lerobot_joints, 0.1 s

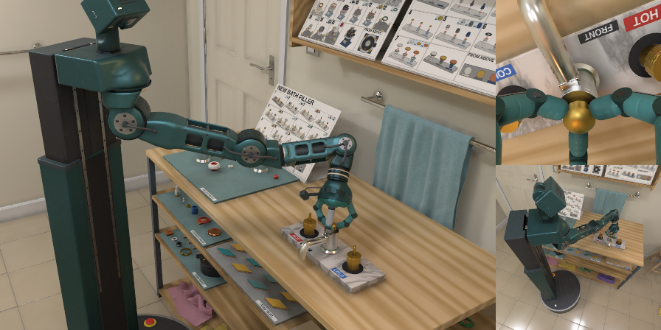R joints -30 69 30 -40 -110 -79, 604 231 94, 0 0 -100, -15 99 0, 22, tips 0 -19 136, 18 10 135, -16 9 136. Torso joints 558. Base. Camera 1005 -1016 899, -43 79 -42, 87 48 1
{"j1.pos": -30.5, "j2.pos": 68.6, "j3.pos": 29.9, "j4.pos": -39.7, "j5.pos": -110.4, "j6.pos": -78.6, "grip.pos": 15, "thumb_x.pos": 0.0, "thumb_y.pos": -19.2, "thumb_z.pos": 135.8, "index_x.pos": 17.5, "index_y.pos": 10.1, "index_z.pos": 135.4, "middle_x.pos": -15.9, "middle_y.pos": 9.2, "middle_z.pos": 135.9, "t1.pos": 558.2, "forward.pos": 0.0, "left.pos": 0.0, "turn_left.pos": 0.0}

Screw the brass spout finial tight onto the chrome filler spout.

{"j1.pos": -30.9, "j2.pos": 63.9, "j3.pos": 40.5, "j4.pos": -41.7, "j5.pos": -109.1, "j6.pos": -89.9, "grip.pos": 16, "thumb_x.pos": 0.0, "thumb_y.pos": -19.8, "thumb_z.pos": 135.4, "index_x.pos": 17.8, "index_y.pos": 10.0, "index_z.pos": 135.6, "middle_x.pos": -17.0, "middle_y.pos": 9.7, "middle_z.pos": 135.5, "t1.pos": 558.1, "forward.pos": 0.0, "left.pos": 0.0, "turn_left.pos": 0.0}
